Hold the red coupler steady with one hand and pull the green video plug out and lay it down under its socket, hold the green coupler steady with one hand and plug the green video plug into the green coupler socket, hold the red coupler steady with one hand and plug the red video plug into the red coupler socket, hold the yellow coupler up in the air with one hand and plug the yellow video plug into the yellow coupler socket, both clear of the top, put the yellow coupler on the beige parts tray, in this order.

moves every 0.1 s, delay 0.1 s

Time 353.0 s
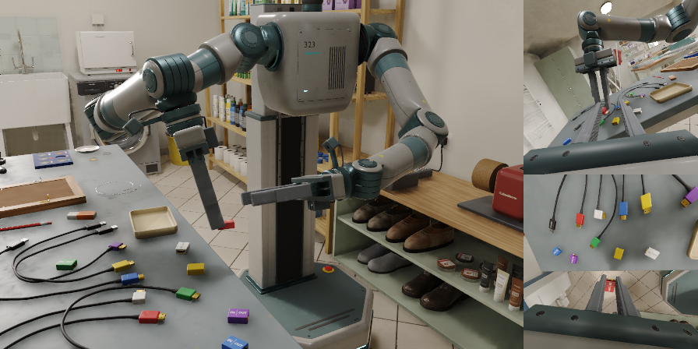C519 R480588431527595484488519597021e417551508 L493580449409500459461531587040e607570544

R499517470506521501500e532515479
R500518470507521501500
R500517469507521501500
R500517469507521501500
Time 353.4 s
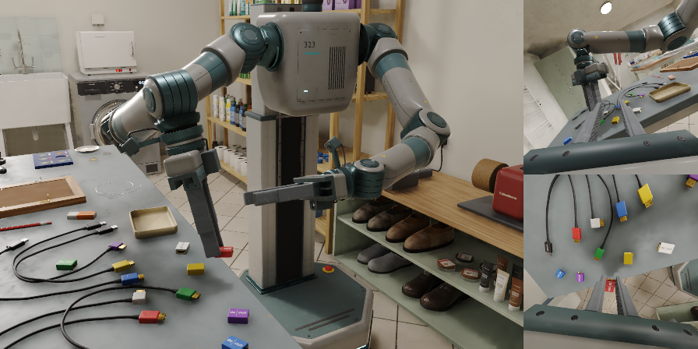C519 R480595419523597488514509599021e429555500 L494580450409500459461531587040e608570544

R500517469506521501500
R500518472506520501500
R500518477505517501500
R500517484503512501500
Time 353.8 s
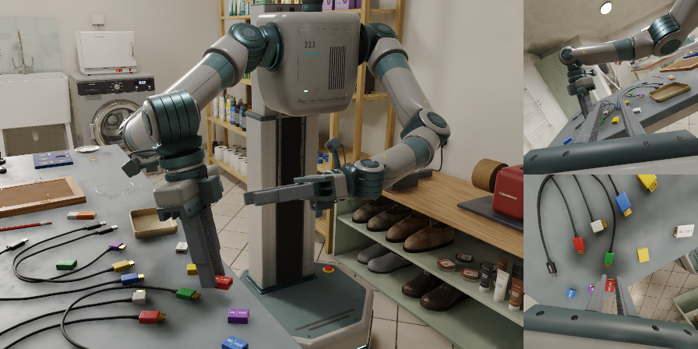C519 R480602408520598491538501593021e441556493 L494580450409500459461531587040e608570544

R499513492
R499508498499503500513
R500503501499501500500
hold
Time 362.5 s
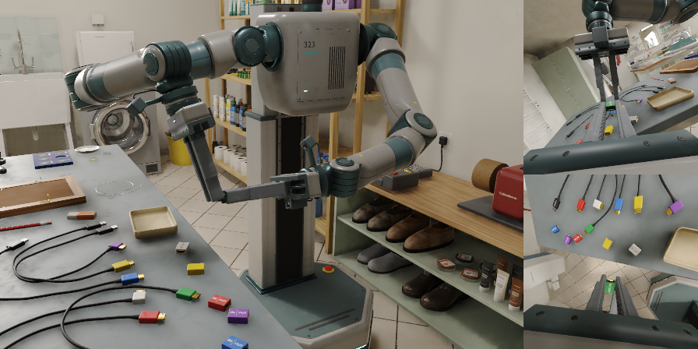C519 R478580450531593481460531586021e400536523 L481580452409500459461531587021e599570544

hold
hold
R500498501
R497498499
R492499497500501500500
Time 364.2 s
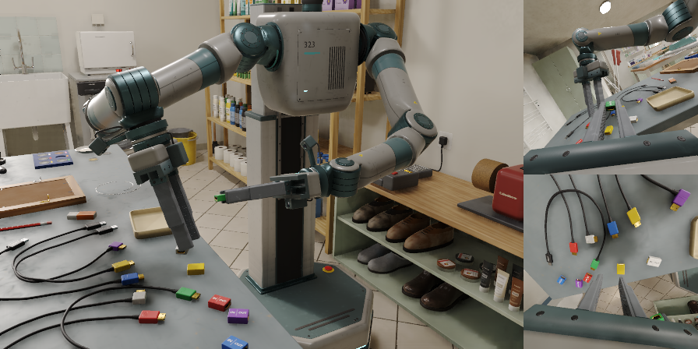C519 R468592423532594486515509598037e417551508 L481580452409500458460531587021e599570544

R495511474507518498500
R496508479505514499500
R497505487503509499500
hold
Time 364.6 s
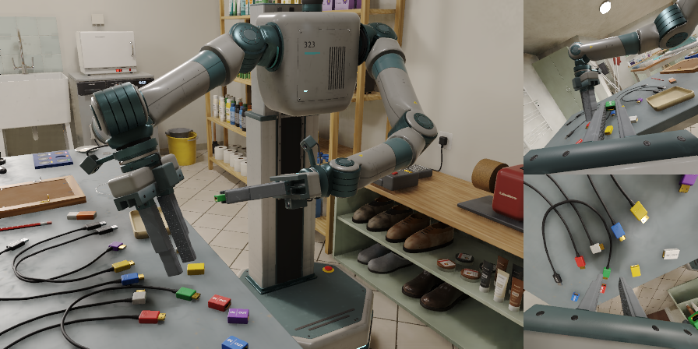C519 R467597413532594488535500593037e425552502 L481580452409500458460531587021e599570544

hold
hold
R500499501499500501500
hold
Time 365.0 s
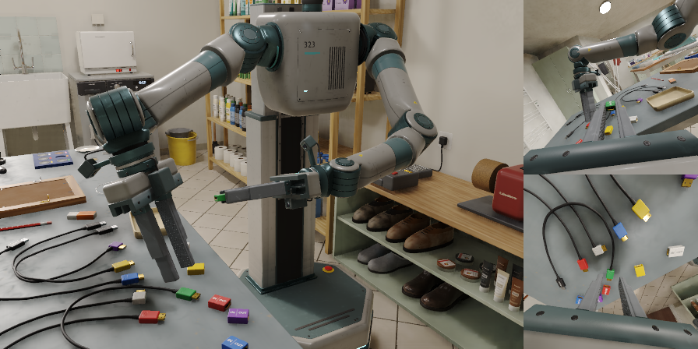C519 R466597412532594488538499593037e425552502 L481580452409500458460531587021e599570544

hold
R502505501
R503511500
R504517500e508511499
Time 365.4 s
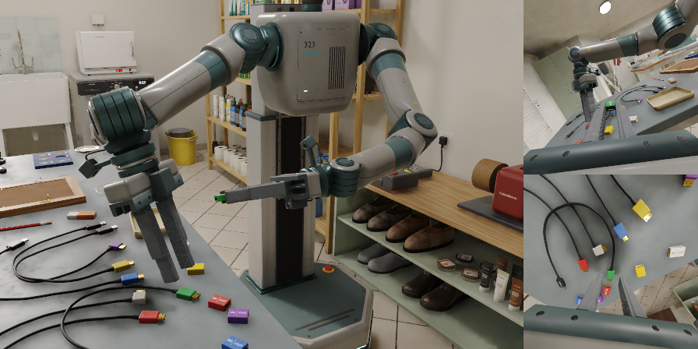C519 R467599412532594487538500593037e426553502 L481580452409500458460531587021e599570544

R504517500
R503514500
R502510501
R501505501
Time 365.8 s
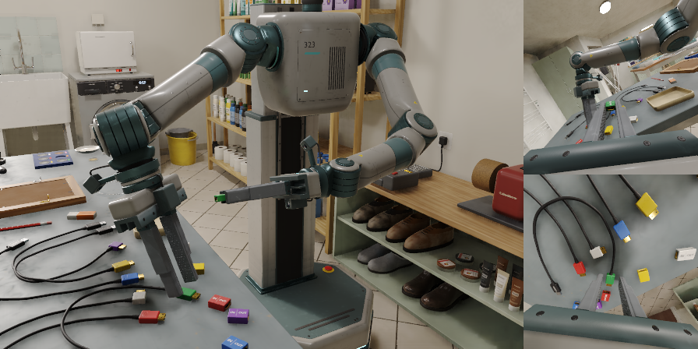C519 R468605412532594487538500593037e427556502 L481580452409500458460531587021e599570544

hold
hold
R501498501500501500463
hold
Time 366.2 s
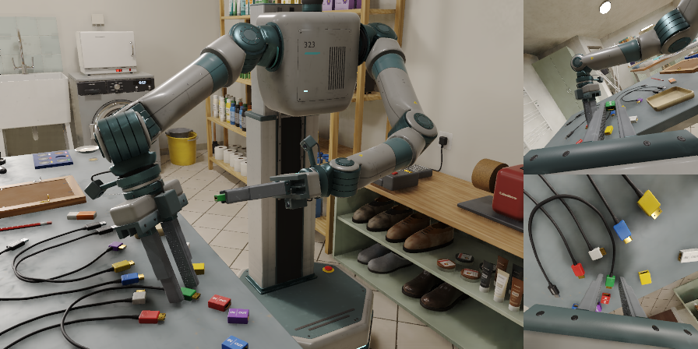C519 R468606412532594487538500593037e427556502 L481580452409500458460531587021e599570544

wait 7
R500498501
hold
hold
hold
R500491503499499500500
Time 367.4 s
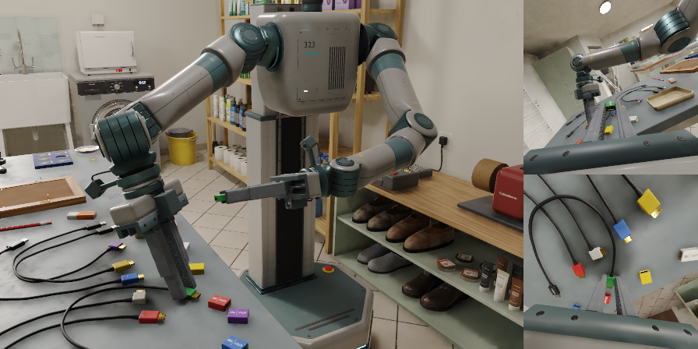C519 R468606411532594487538500592019e427556502 L481580452409500458460531587021e599570544

R498481504499498500500
R491466510498495500500
R486455516496491500500
R480448523495487500500
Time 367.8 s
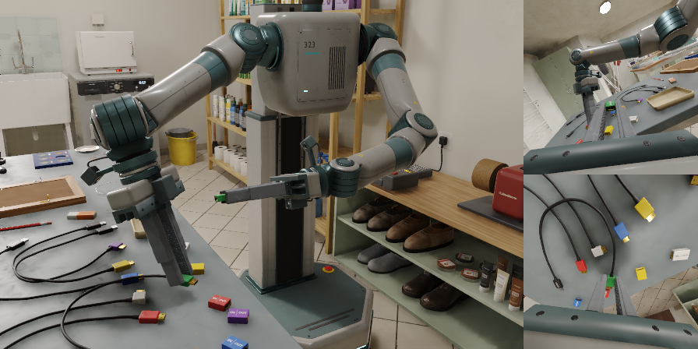C519 R465596414532594486533503594019e423552504 L481580452409500459461531587021e599570544

R478446527494484500500e472477516
R479448530493482500500e471476518
R482452532492480500500e471476521
R488461533492479500500
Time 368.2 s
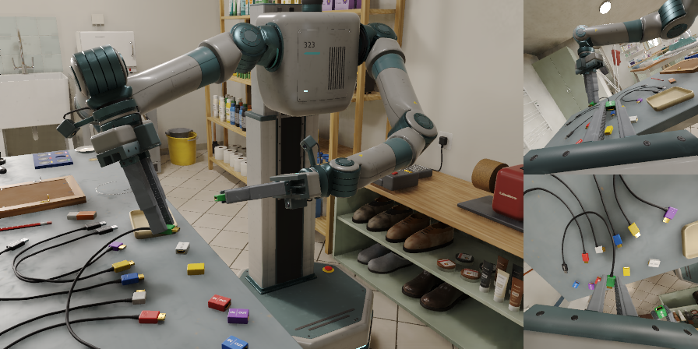C519 R458578424535593484512512599019e411542511 L481580452409500459461531587021e599570544

R495471533492478500500
R504485533492478500500
R512496533492478500500e484498521 L500499501
R520508533492479500500e491515518
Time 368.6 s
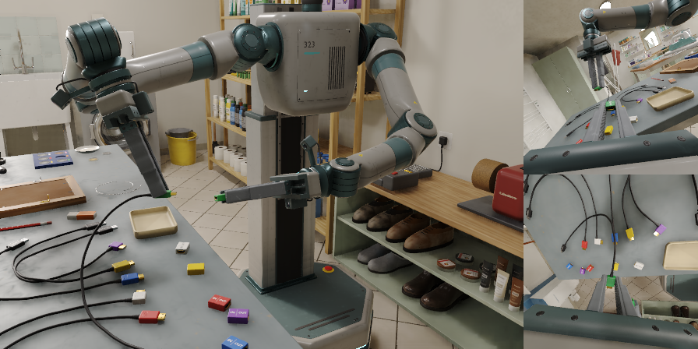C519 R458570435538591484485523596019e401535521 L481580452409500458461531587021e599570544

R525517532492480500500e497526514
R528521529493482500500e500528512
R527519524495486500500e502524508
R521512517497491500500
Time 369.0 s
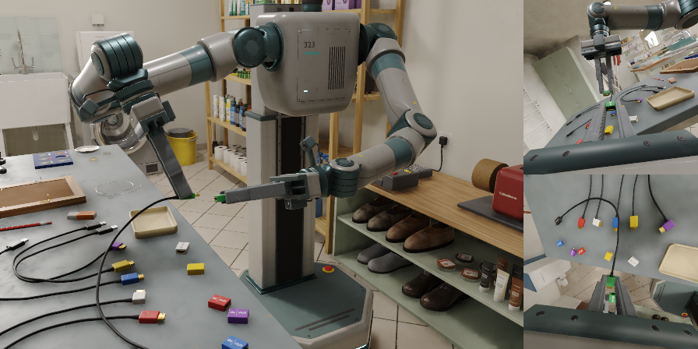C519 R467577445542590485464531588019e401545526 L481580452409500458460531587021e599570544

R514505511
hold
R503499503
hold
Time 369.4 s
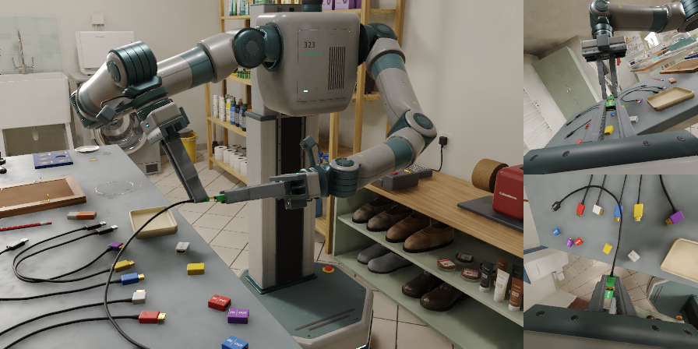C519 R471579448542590486461532586019e401547526 L481580452409500459461531587021e599570544

hold
hold
R502500502500500499500
R503501502499499498500
R504501503
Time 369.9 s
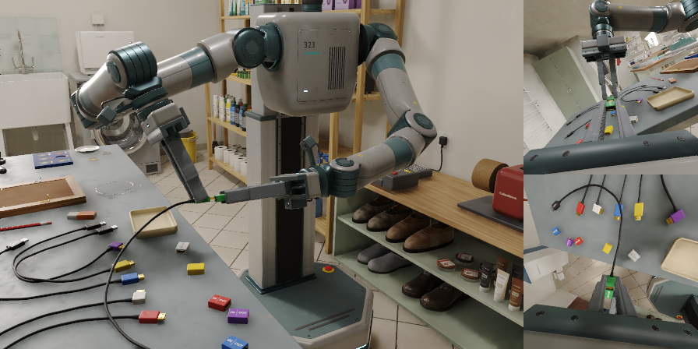C519 R471579448543589486461533586019e401547526 L481580452409500458460531587021e599570544

R504500503
R504499503 L500498501
R505498503 L499498501
R506499504501500499500 L497498500
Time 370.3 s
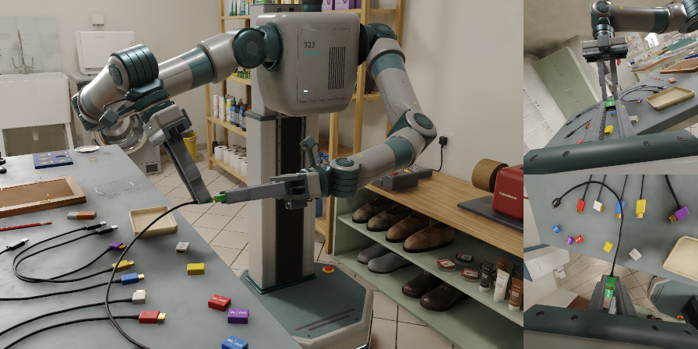C519 R473580448543589485461533586019e401548526 L481580452409500458460531586021e599570544

R507499505501499498500 L495498500
R509499506 L493498500
R510498507 L493498500
R511498508501498497500 L492498499
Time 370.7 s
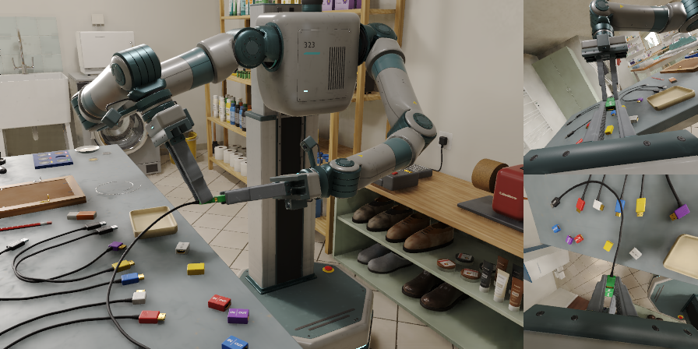C519 R473580448543589485461533586019e401548526 L481580452409500458461531586021e599570544

R512498508
hold
hold
R506498506501499497500 L494498501
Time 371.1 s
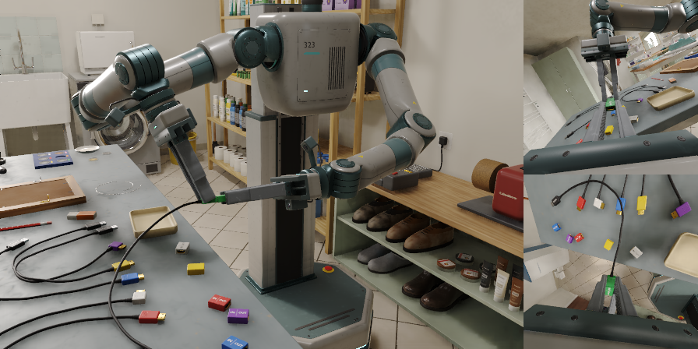C519 R474580448543589485461533586019e401548526 L481580452409500459461531587021e599570544

R503498504501499498500 L497498502
R500498503500499499500 L499498503
R499498501500500500500 L501498503
hold
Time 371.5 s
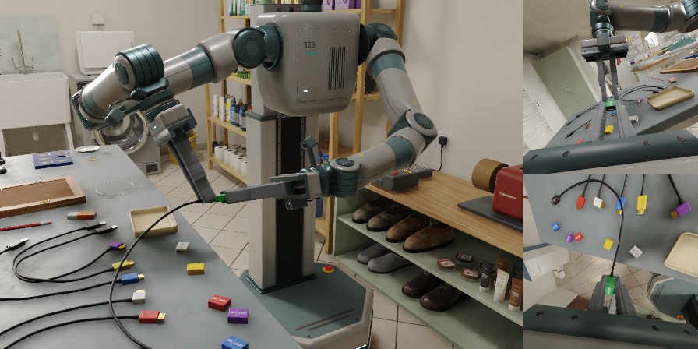C519 R474580449543589486460533586019e401548526 L481580452409500458460531586021e599570544

hold
hold
L501498502
R500499501 L500498502500500500519
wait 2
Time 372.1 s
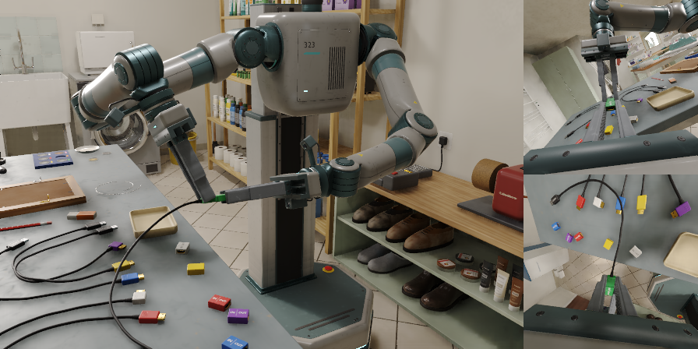C519 R474580449543589485461533586019e401548526 L481580452409500458460531587040e599570543

L501499501
R500498502 L502499502
R496497499500501500500 L507499504
R492494496500502500500 L514499508
R489486490502506500500 L518498509
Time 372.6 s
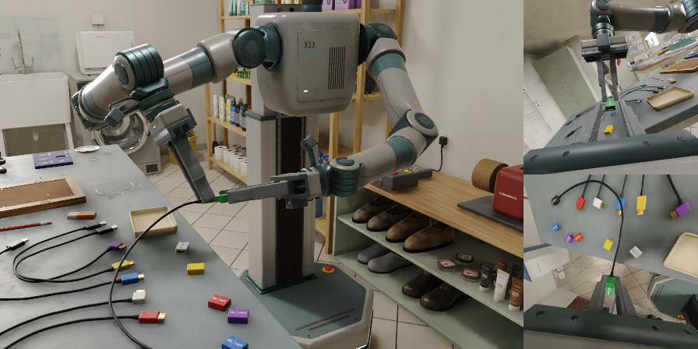C519 R473580448543589485461533586019e401547526 L483580453409500458460531587040e602571544

R490478485504511499500 L518498509
R492472481505516499500 L512498507
R494471480506519499500
R495474479506520500500
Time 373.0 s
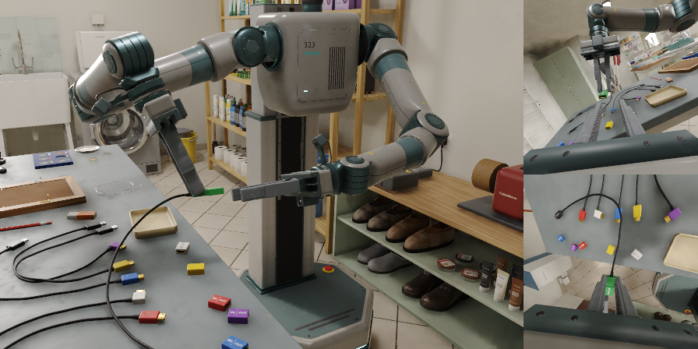C519 R470572442542589484475529592019e401539522 L488580455409500458460531586040e608571545

R496479479506520499500
R497487479506520499500
R497495479506520499500
R497506479506520500500
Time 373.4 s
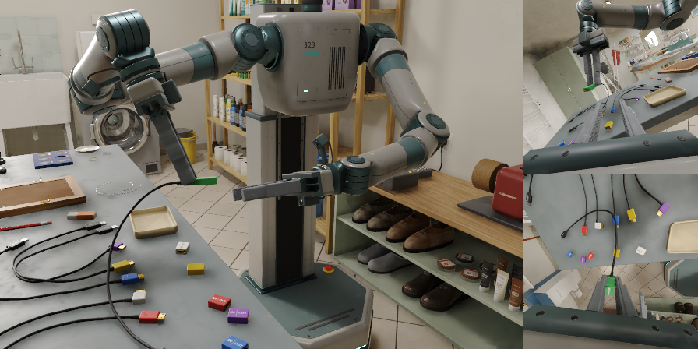C519 R468566434538591482499520598019e406537515 L488580455409500458460531587040e608571545

R497515479506520500500
R497525480506520500500
R497533479506520499500
R497542480506520499500
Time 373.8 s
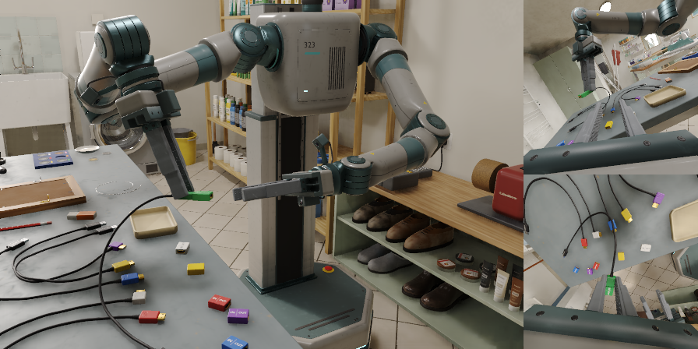C519 R467572426534592480524512596019e411542510 L488580455409500458460531587040e608571545

R496548480505520500500e518526492
R497552480505519500500
R497553482505518500500
R498549486504514500500
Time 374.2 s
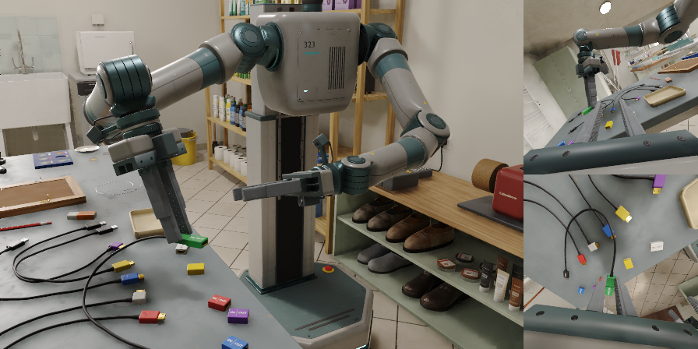C519 R466593417529593480550503587019e418551508 L488580455409500458460531587040e608571545

R498541490503511500500
R499527495
R500515498500503500513
R500505501
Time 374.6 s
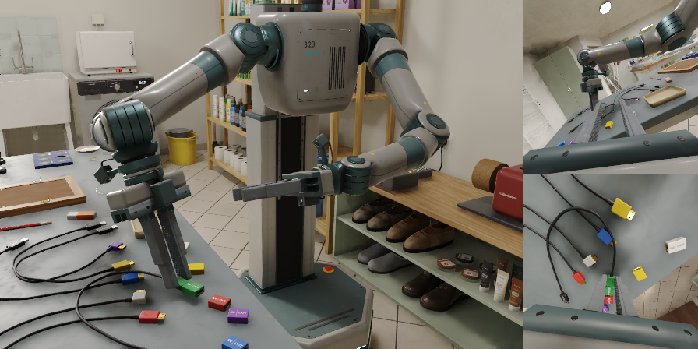C519 R465605414528594480558500582019e421556507 L488580455409500458460531587040e608571545

hold
hold
hold
hold
R501494501 L504498498500500499500
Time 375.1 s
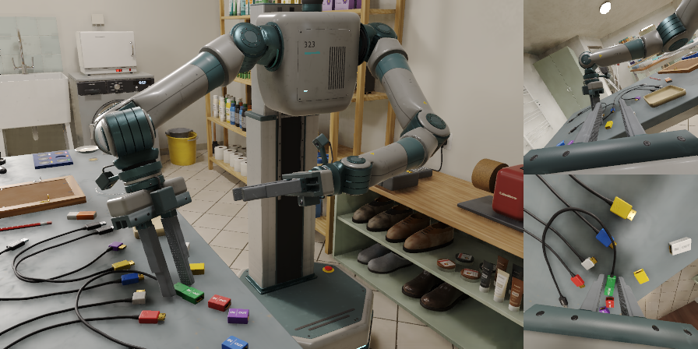C519 R465606414528594480558500581032e421556508 L488580455409500458460531587040e608571545

R502488500500499500508 L509498494501499497500
R507479497500497500500 L518497486503498494500
R514474494500495500500 L525496481504496491500
R525476488500491500500 L529495477505496490500
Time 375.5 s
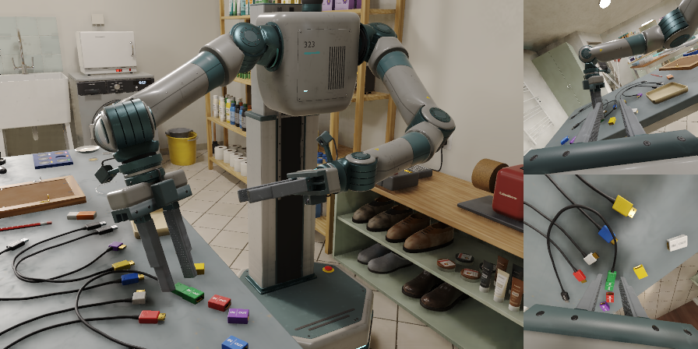C519 R467600413528594481556500583040e423554505 L493579450410507456460531587040e612563542

R531484485500489500500 L528495477505496489500
R529493486500490500500 L523496482504497491500
R521498490500493500500 L516497488503497494500
R511500495500496500500 L508499495
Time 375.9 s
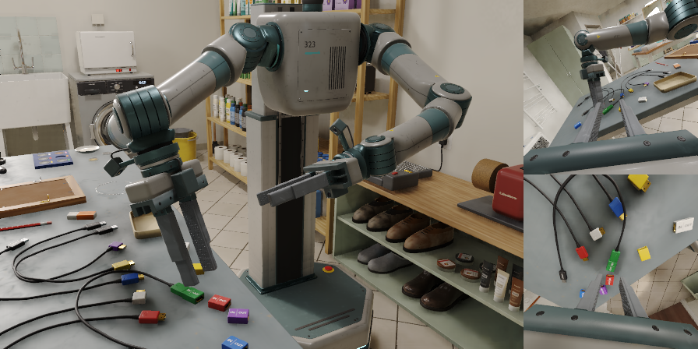C519 R477597407531594485545500589040e433553497 L502578443414519453460530586040e617549537

L503498499
L501499501500500499500
hold
hold
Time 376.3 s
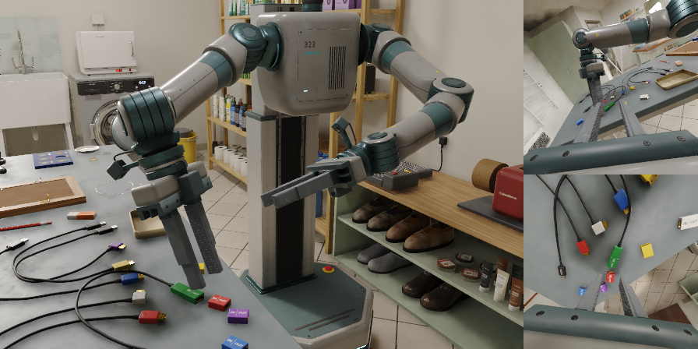C519 R478597407531594485544500590040e434553496 L502578442414521453460530586040e617547536

R501505501
R502512501
R503518501
R504518500
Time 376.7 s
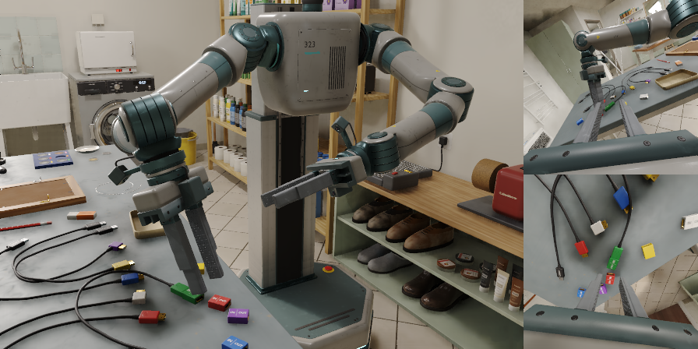C519 R479601406531594486544499590040e434555497 L503578442414521453460530586040e617547536

R503514500
R502510500499500501500
R501505501
hold
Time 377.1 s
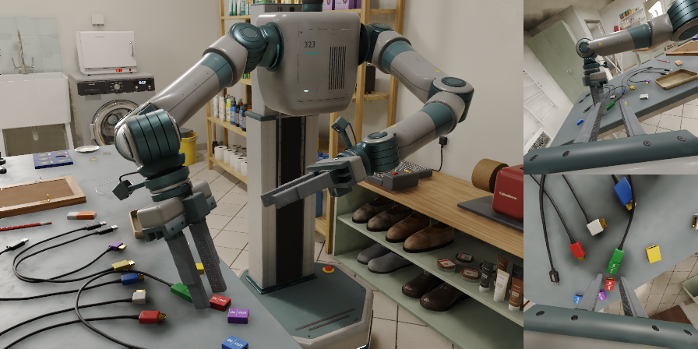C519 R480606406530594485544500590040e435557497 L502578442414521453460530586040e617547536

hold
R500498501500500500460
hold
hold
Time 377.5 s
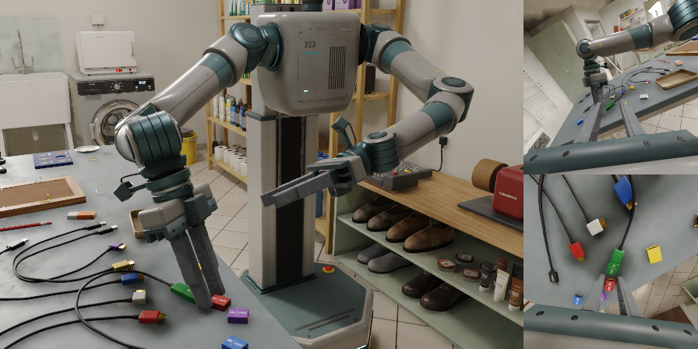C519 R480606406530594485544500590021e435557497 L502578442414521453460530586040e617547536

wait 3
R500493502499499500500e503502499 L499499500
R501487504499498499500 L496499499
R503481509498493498500 L493500498
R505479515496488497500 L490500497
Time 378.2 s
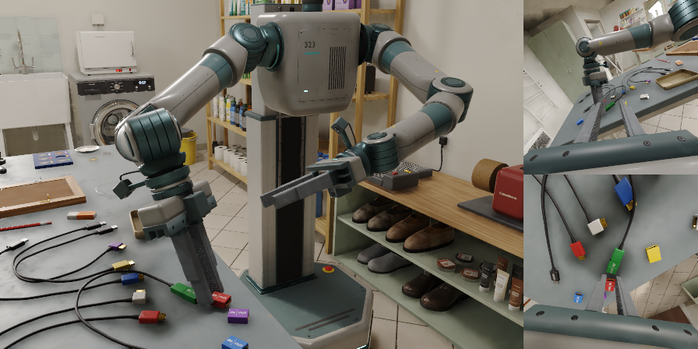C519 R480603406531594485542501591021e434557497 L502579442414521453460530586040e615547536

R506479519494484496500 L489501496
R507481522494481495500 L489501496
R507483523494480495500 L492501496
R508484524494480495500 L494500498
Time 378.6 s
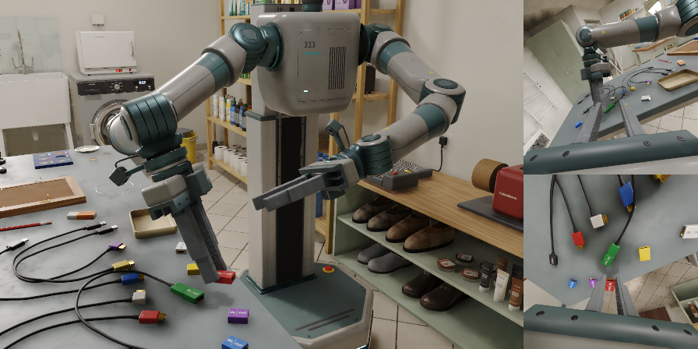C519 R482597413539591485523506597021e427556502 L498579440414521453460530586040e610548535

R508484524493480495500
R508483524493479494500
R507483524493479494500
R508483524494479494500e493501507
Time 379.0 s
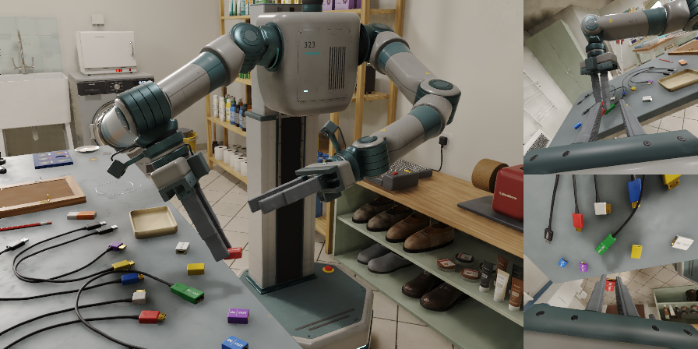C519 R484591421548587488498515599021e421555506 L497580439414521453460530586040e609548535

R508484524494480495500e495502506
R508484524493480495500
R508484523493480495500
R509484523494481495500
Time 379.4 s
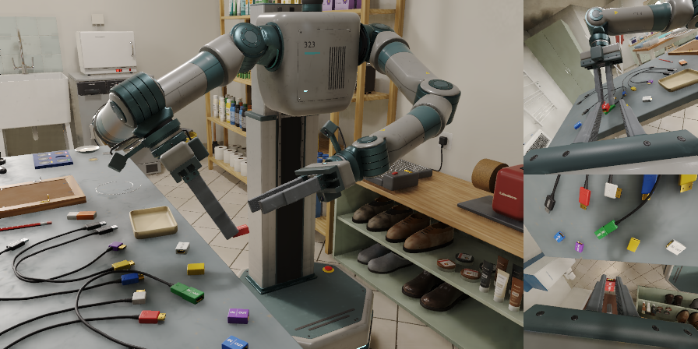C519 R487586429556583494474524594021e418554509 L497580439414521453460530586040e609548535

R512486521496486497500
R514489518497491498500
R514492513
R511495509499498499500
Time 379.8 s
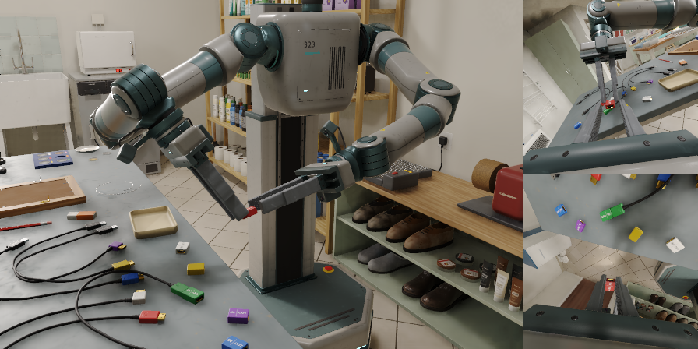C519 R491581436559581499460530587021e417554510 L497580439414521453460530586040e609548535

R507497505
hold
hold
L500499502500500500460
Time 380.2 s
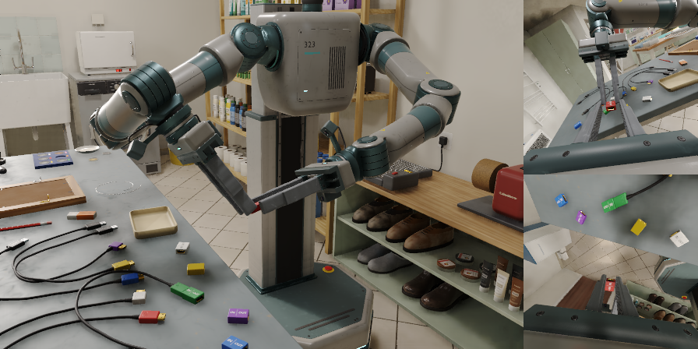C519 R494581437560580499460531586021e417555510 L497580439414521453460530586040e609548535

hold
hold
hold
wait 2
R500498501500500500519
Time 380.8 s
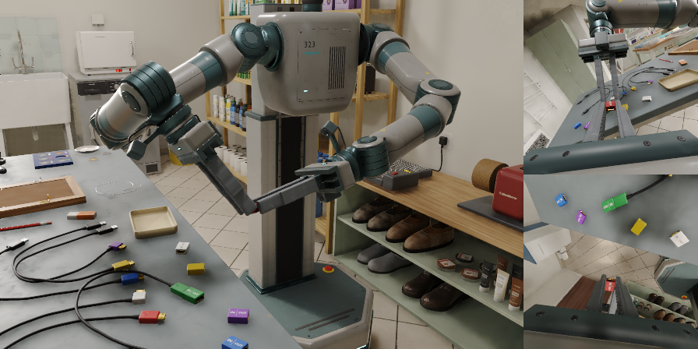C519 R494581437560580499460531586021e417555510 L497580439414521453460530586021e609548535

hold
hold
hold
R497500500
R492501496500500501500
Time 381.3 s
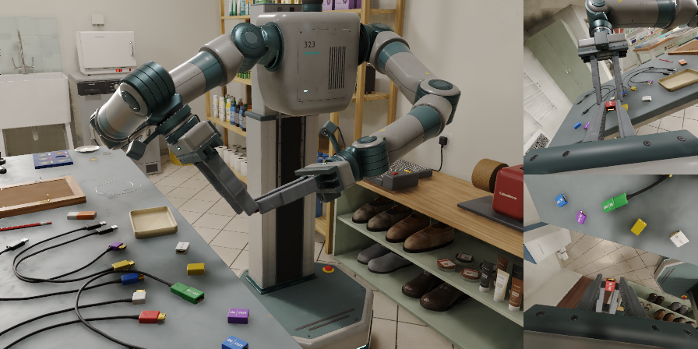C519 R494581437560580499460531586040e418555510 L496580439414521453460530586021e609548535

R485503490501502504500
R479505483501505508497
R476508477501509513500
R475509473501511517500
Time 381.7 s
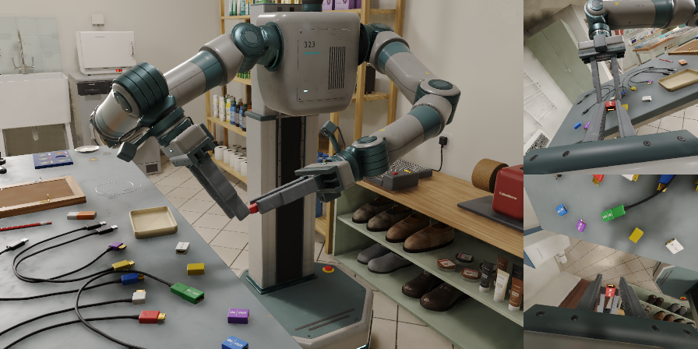C519 R488583433555584498461527588037e419552507 L496580439414521453460530586021e609548535

R476510472502512519500
R476510472502512520500
R476510472502513520500
R476509472502513520500
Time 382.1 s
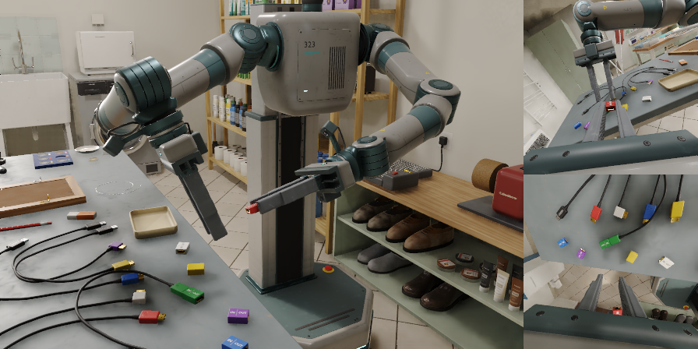C519 R479587422534594495469516594037e426548500 L497580439414521453460530586021e609548535

R477510472502512520500
R477510472502512520500
R477511472501512520500
R476510472501512520500
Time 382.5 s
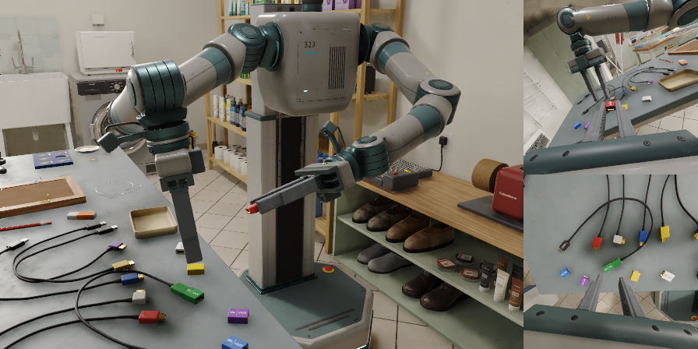C519 R470591411509599495482507598037e437545491 L496580439414521453460530586021e609548535

R476510472501512520500
R477510472502512520500
R480509475501511518500
R485506481501508515500
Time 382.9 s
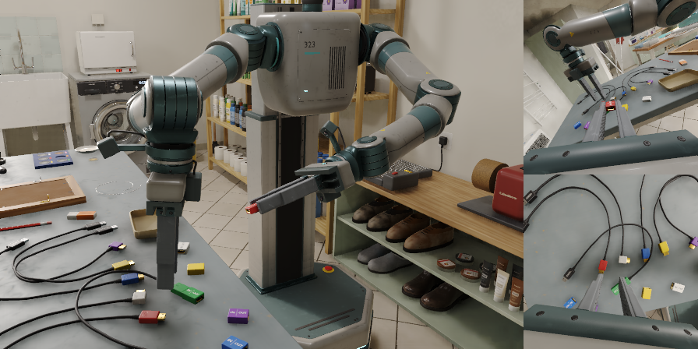C519 R461596400485599499496500600037e453540482 L496580439414521453460530586021e609548535

R490503489500505510500
R495500496
hold
R500499502499500501500
